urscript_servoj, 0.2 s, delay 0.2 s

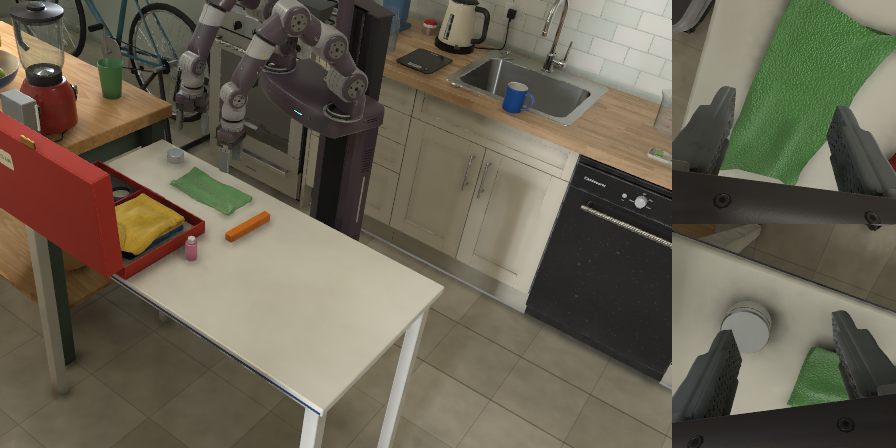R joints -13 36 8 106 0 31 -33, 446 -97 913, 0 0 -100, -73 68 0, 69. L joints -7 33 10 107 0 29 -52, 448 144 915, 1 0 -100, 86 52 1, 69. Torso joints 708. Base. Camera 1444 1726 2048, -55 -60 -58, -78 61 12
servoj([-0.2351, 0.6204, 0.1362, 1.8471, -0.0012, 0.5372, -0.5818]) # right
rq_move(69) # right
servoj([-0.1148, 0.5744, 0.1826, 1.8598, 0.0013, 0.5122, -0.9160]) # left
rq_move(67) # left
set_torso([0.708])
set_base([0.000, 0.000, 0.0000])

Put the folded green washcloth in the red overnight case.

servoj([-0.2817, 0.6175, 0.1380, 1.8448, -0.0094, 0.5265, -0.4324]) # right
servoj([-0.0608, 0.5884, 0.1712, 1.8249, -0.0005, 0.5386, -1.2062]) # left
set_base([0.000, 0.000, -0.0007])
